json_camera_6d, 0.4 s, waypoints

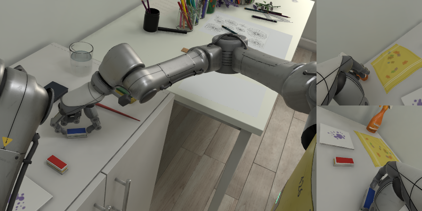R -213 70 891, -15 77 62, -96 3 -26, 30, tips 14 18 122, 17 83 123, 7 47 74, -11 44 65. L -342 77 550, -15 77 62, 88 39 -27, 104, tips 9 10 133, 25 -112 135, 6 -113 135, -11 -113 131. Camera 656, 15 -77 -62
{"right": {"position": [-0.213, 0.070, 0.891], "rotation": [0.218, 0.640, -0.737, -0.965, 0.028, -0.261], "gripper": 0.030, "thumb": [0.014, 0.018, 0.122], "index": [0.017, 0.083, 0.123], "middle": [0.007, 0.047, 0.074], "ring": [-0.011, 0.044, 0.065]}, "left": {"position": [-0.342, 0.077, 0.550], "rotation": [0.450, -0.508, 0.734, 0.881, 0.387, -0.272], "gripper": 0.104, "thumb": [0.009, 0.010, 0.133], "index": [0.025, -0.112, 0.135], "middle": [0.006, -0.113, 0.135], "ring": [-0.011, -0.113, 0.131]}}

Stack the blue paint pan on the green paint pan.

{"right": {"position": [-0.211, 0.060, 0.884], "rotation": [0.218, 0.640, -0.736, -0.965, 0.028, -0.261], "gripper": 0.031, "thumb": [0.015, 0.018, 0.122], "index": [0.017, 0.082, 0.123], "middle": [0.007, 0.047, 0.079], "ring": [-0.011, 0.043, 0.071]}, "left": {"position": [-0.342, 0.077, 0.550], "rotation": [0.450, -0.508, 0.734, 0.881, 0.387, -0.272], "gripper": 0.104, "thumb": [0.009, 0.010, 0.133], "index": [0.025, -0.112, 0.135], "middle": [0.006, -0.113, 0.135], "ring": [-0.011, -0.113, 0.131]}}
